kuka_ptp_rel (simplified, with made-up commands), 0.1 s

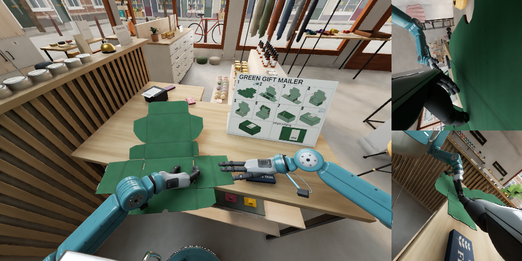R joints 44 53 -54 106 98 -52 -55, 424 -144 823, 2 24 -97, 11 96 24, 30, tips 55 104 75, 27 144 97, 5 154 102. L joints -3 25 -24 130 34 -41 -80, 422 88 833, 83 -8 -55, 4 100 -9, 49, tips 11 -12 124, 18 -74 124, 4 -80 125. Torso joints 269. Base. Head 8 45. Camera 163 12 1327, 70 10 -71, 14 -99 0

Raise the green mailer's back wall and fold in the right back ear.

R: PTP_REL {A1 2.63, A2 -3.35, A3 -0.32, A4 -5.94, A5 1.78, A6 -4.35, A7 -2.12}
R: GRIP(29.6)
L: PTP_REL {A1 -0.07, A2 0.01, A3 0.01, A4 0.08, A5 -0.04, A6 0.01, A7 0.00}
L: GRIP(51.2)
